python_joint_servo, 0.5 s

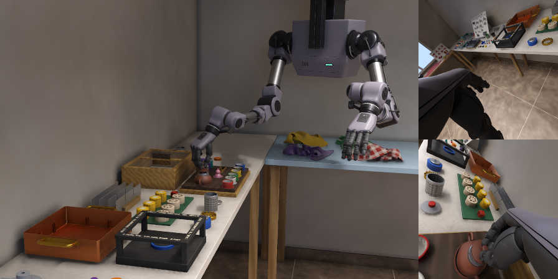R joints 28 -10 63 -22 -56 22, 644 -206 104, 0 0 -100, 97 -23 0, 6, tips 15 34 124, 21 56 125, 5 54 125, -12 43 57, -28 39 52. L joints 25 25 92 25 -80 1, 593 425 246, 0 0 -100, -100 0 0, 96, tips 15 12 123, 26 -105 124, 5 -106 125, -16 -106 122, -40 -102 103. Torso joints 612. Base. Camera 2155 1108 628, -75 -63 -20, -65 76 0
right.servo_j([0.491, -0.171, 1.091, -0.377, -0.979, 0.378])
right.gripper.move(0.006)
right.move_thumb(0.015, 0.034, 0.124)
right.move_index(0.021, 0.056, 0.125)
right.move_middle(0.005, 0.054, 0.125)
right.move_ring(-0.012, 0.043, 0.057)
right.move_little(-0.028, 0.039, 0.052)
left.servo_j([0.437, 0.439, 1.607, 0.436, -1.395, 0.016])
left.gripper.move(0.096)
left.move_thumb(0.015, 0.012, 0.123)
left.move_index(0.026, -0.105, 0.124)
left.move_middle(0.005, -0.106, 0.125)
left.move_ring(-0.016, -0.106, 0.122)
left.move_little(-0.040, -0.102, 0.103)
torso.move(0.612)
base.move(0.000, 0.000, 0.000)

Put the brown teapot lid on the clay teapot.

right.servo_j([0.491, -0.170, 1.053, -0.385, -0.943, 0.396])
right.gripper.move(0.000)
right.move_thumb(0.015, 0.038, 0.123)
right.move_index(0.021, 0.052, 0.124)
right.move_middle(0.005, 0.053, 0.125)
